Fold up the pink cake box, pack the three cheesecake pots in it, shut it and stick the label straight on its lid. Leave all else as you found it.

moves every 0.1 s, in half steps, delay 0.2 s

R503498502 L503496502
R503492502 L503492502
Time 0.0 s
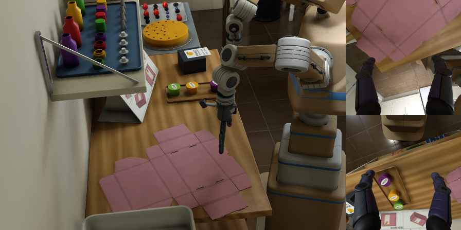C536 R547779689500600500473500404126t500426646i500574647e578693732 L529771579500600500527500596126t500575646i500426647e575680554

R503480500e492502501 L503480500e498478506
R503464500e486496502 L503464500e498456509
R503452502e490484500 L503450502e500446510
R505446504e494476498 L503442502e504446511
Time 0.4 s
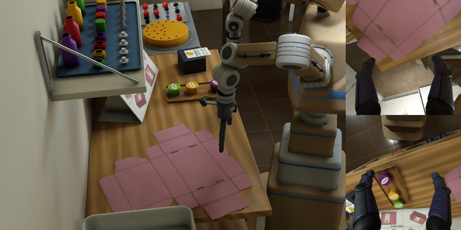C536 R547776688500600500473500404126t500426646i500574647e578693732 L529768579500600500527500596126t500575646i500426647e575678555

R503448502e496474495 L502446501e503450510
R503456502e496476495 L502456501e498456506
R502460501e496474495 L503460500e496458505
R503460500e499468494 L504458501e498456506
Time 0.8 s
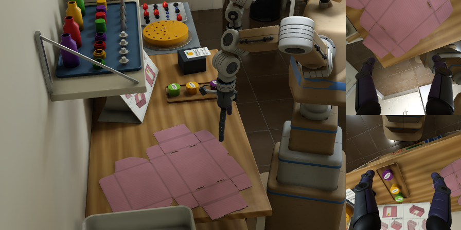C536 R547765689500600500473500404126t500426646i500574647e576688733 L529757579500600500527500596126t500575646i500426647e577666556

R504460501e501462496 L503458502e497456508
R504468501e500466497 L503466502e494460505
R503482502e498480496 L503480502e492472504
hold
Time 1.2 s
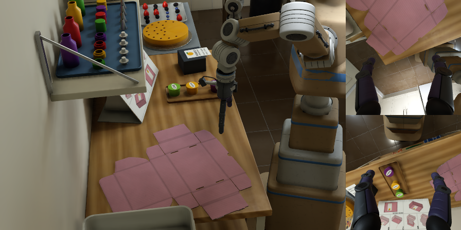C536 R547757688500600500473500404126t500426646i500574647e576680732 L529748579500600500527500596126t500575646i500426647e577656558

hold
hold
hold
hold
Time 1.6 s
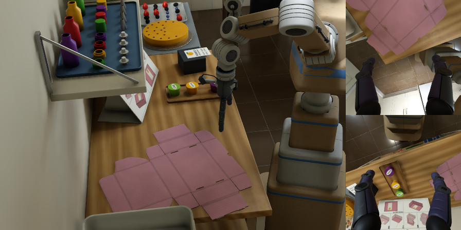C536 R547756689500600500473500404126t500426646i500574647e576678732 L529747579500600500527500596126t500575646i500426647e576652558

B500503504
B498512514
B496524527
B495534539
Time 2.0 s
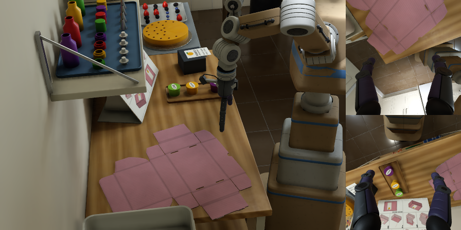C536 R547755687500600500474500403126t500426646i500574647e575678732 L530747578500600500526500597126t500575646i500426647e577652557

B493543548
B492548554
B491551558
B491549556
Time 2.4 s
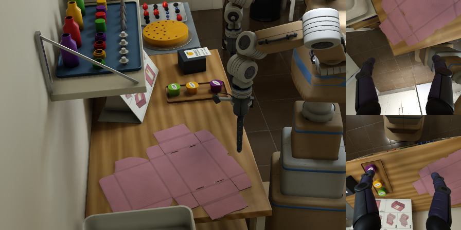C536 R543755659500600500487500401126t500426646i500574647e567678711 L541747549500600500513500599126t500575646i500426647e588653537

B491547554
B493540546
B495529534
B497520522
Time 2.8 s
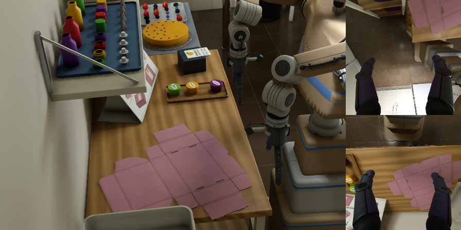C536 R545755623500600501503501400126t500426646i500574647e559678678 L561747514500600500497500600126t500575646i500426647e610652510

hold
hold
hold
hold
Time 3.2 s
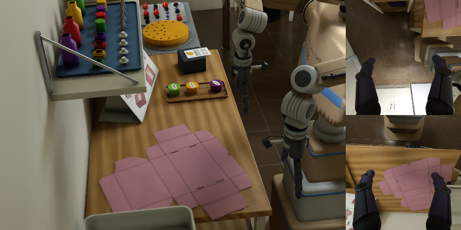C536 R546755612500600500509500400126t500426646i500574647e557678664 L568747504500600500491500600126t500575646i500426647e619652501

hold
hold
hold
hold
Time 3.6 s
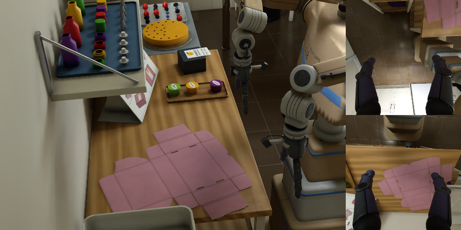C536 R546755612500600500508500400126t500426646i500574647e558678663 L568747504500600500492500600126t500575646i500426647e619652500

hold
hold
E497500
E481502
E452505
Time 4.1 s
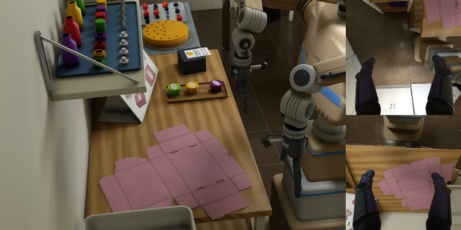C536 R546755613500600500508500400126t500426646i500574647e558678664 L568747504500600500492500600126t500575646i500426647e619652500

E418508
E389510
E372512
E370512
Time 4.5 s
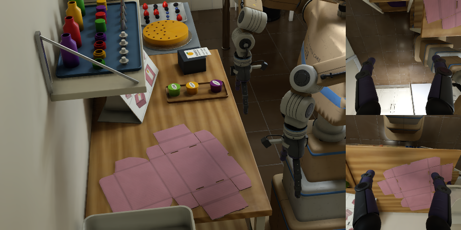C536 R546755613500600500508500400126t500426646i500574647e558678664 L568747504500600500492500600126t500575646i500426647e619652500

E381511
E406509
E441505
hold
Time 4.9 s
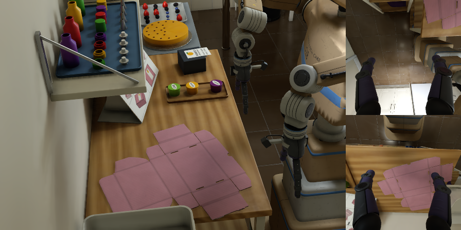C536 R546755613500600500508500400126t500426646i500574647e558678664 L568747504500600500492500600126t500575646i500426647e619652500

hold
hold
hold
hold
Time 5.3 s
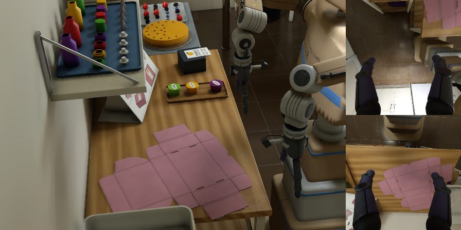C536 R546755613500600500508500400126t500426646i500574647e558678664 L568747504500600500492500600126t500575646i500426647e619652500

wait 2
Lt500485506i500508504
Lt500453511i500526509
Lt500422503i500549510
Lt500407481i500556505
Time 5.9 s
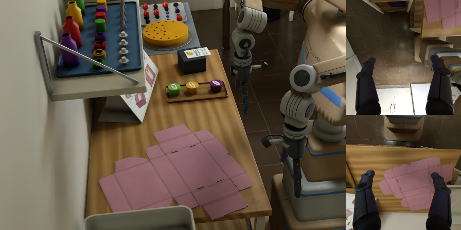C536 R546755613500600500508500400126t500426646i500574647e558678664 L568747504500600500492500600120t500566650i500429648e619652500

Lt500429473i500541501
hold
hold
Lt500488490i500519497
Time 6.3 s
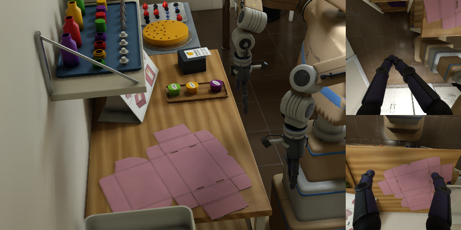C536 R546755613500600500508500400126t500426646i500574647e558678664 L568747504500600500492500600000t500479644i500469658e619652500

Lt500500496i500532484
Lt500514500i500524467
Lt500521501i500519456
Lt500521503i500513460
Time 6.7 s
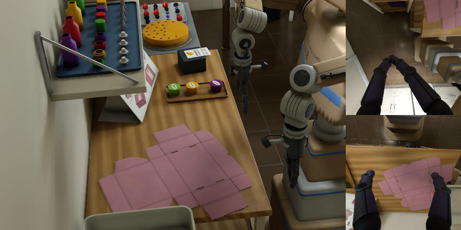C536 R546755613500600500508500400126t500426646i500574647e558678664 L568747504500600500492500600000t500481644i500474654e619652500

Lt500515504i500511470
Lt500505500
Lt500501500i500498497
Lt500500501i500500498
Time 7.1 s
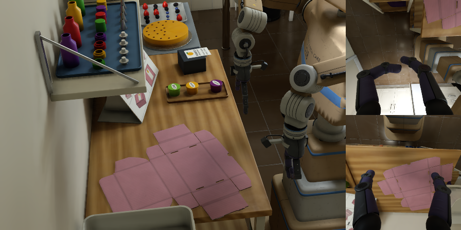C536 R546755613500600500508500400126t500426646i500574647e558678664 L568747504500600500492500600000t500501645i500488611e619652500

Rt500508504i500493503 Lt500499501
Rt500542511i500478508 Li500501499
Rt500573506i500454510
Rt500593486i500445506
Rt500577473i500459502 Lt500499500
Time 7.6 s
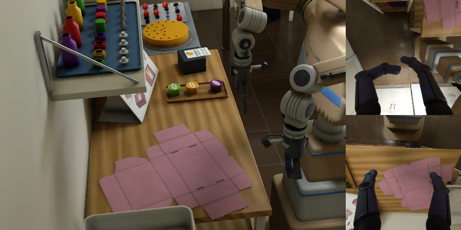C536 R546755613500600500508500400112t500438652i500567650e558678664 L568747504500600500492500600000t500501645i500487609e619652500

Lt500499501i500501499
Rt500522485
Rt500511491i500482497
Rt500500497i500471486
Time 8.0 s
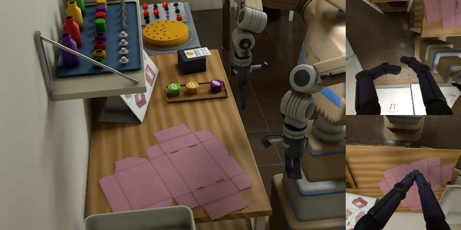C536 R546755613500600500508500400000t500524643i500533658e558678664 L568747504500600500492500600000t500501646i500488609e619652500

Rt500485501i500472468
Rt500479501i500483459
Ri500485461
Rt500488503i500488471
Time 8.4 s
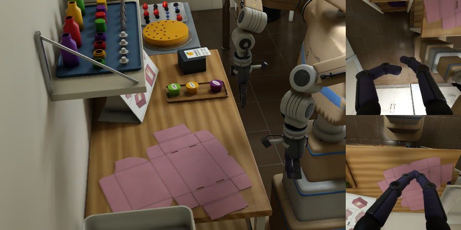C536 R546755613500600500508500400000t500518643i500526651e558678664 L568747504500600500492500600000t500500646i500488608e619652500

Rt500494501i500501491
Ri500502497
Ri500500496
Rt500500501i500499496 L502496500500498500500
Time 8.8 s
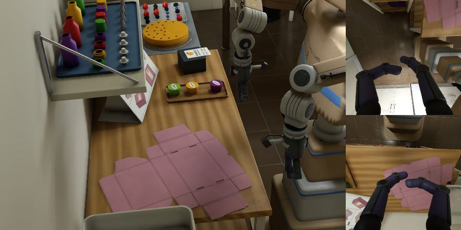C536 R546755613500600500508500400000t500501644i500513613e558678664 L568747504500600500492500600000t500500646i500488608e619652500

L504496496502490502500
L505496488501478506500
Ri500499499 L507496483503466508500
L510498477507454509500e530518480
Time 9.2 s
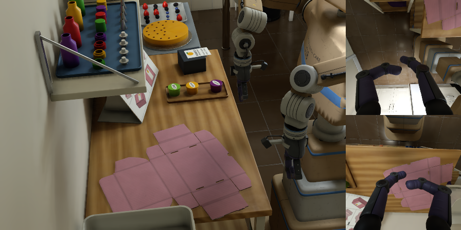C536 R546755613500600500508500400000t500499645i500513609e558678664 L568747503499600501488499599000t500500646i500488608e620653500

Rt500501501i500499499 L510502473511444511500e536522477
L510506473513436511500
L512512475517426509500
L510522479523418510500
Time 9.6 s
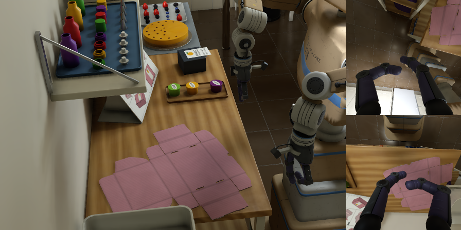C536 R546755613500600500508500400000t500499646i500512609e558678664 L569748498492600505456492590000t500500646i500488608e628657495

L507530489530416506500
L502538500536412503500
L493544513538412499500e525586466
L482548529543416493500e507592468
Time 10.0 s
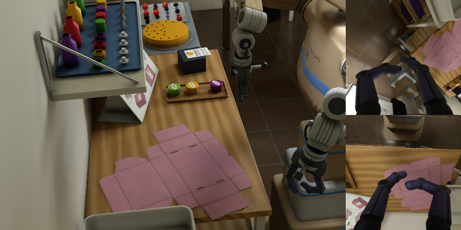C536 R546755613500600500508500400000t500500646i500512608e558678664 L570753493479597515415475546000t500500646i500488608e639669487

L468550546547418490500e490596473
L459550563547422484500e474596478
L452542576546430478500e455586482
L445532588544436474500
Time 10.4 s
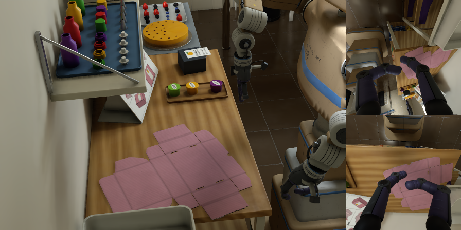C536 R546755613500600500508500400000t500500646i500512608e558678664 L565764499469590529406475476000t500500646i500488608e641688481

L440524595541438471500e426570498
L440512595533444469500e417556507
L440502595525450468500e405526514
L445494586515454469500e402502520
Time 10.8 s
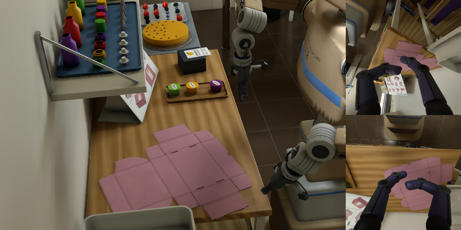C536 R546755613500600500508500400000t500500646i500512608e558678664 L553772517468585543429508430000t500500646i500488608e629705479

L452490574506456470500e404486526
L459488559500456474500e413472529
L460484543494454477500e419458533
L464482523487456483500e431452536
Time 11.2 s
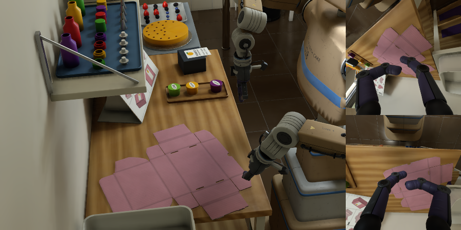C536 R546755613500600500508500400000t500500646i500512608e558678664 L541773536473586543463532413000t500500646i500488608e608707483

L465478509483456489500e439444539
L470476498480458494500e451444538
L473472488480460498500e459446539
L474470480482462503500e469448536
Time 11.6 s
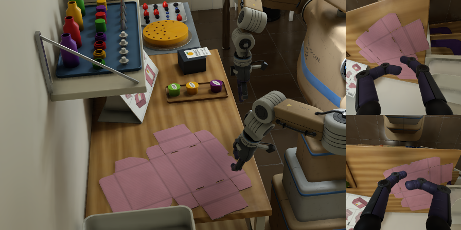C536 R546755613500600500508500400000t500500646i500512608e558678664 L532770541473593527498527404000t500500646i500488608e593697491

L476470476484466505500e477452532
L482472478486472505500e484460527
L487476485490480505500e488470521
L491482489492486505500e491480515
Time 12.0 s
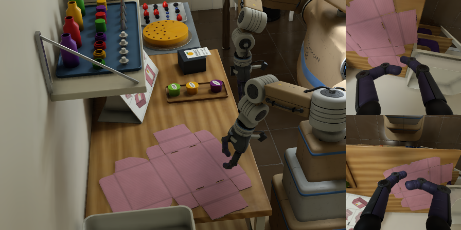C536 R546755613500600500508500400000t500500646i500512608e558678664 L525764536468595506526515404000t500500646i500488608e586685498

L497488494
L500492500498498502500
hold
hold
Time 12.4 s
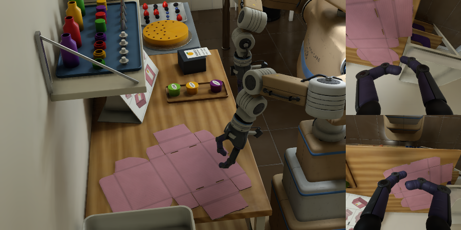C536 R546755613500600500508500400000t500500646i500512608e558678664 L523760533465594496536510407000t500500646i500488608e585680501

hold
hold
L504496504
L506494504
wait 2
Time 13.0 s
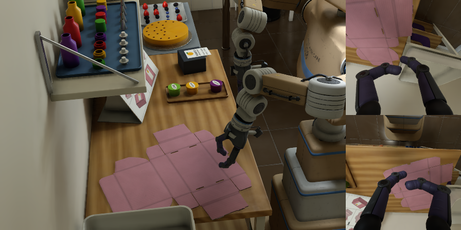C536 R546755613500600500508500400000t500500646i500512608e558678664 L523760533465593496536510407000t500500646i500488608e585680501

hold
R488502505498498504500 L492508503
R469508509495496510500e497496510 L477522506
R445516513493492515500e492500519 L459538509
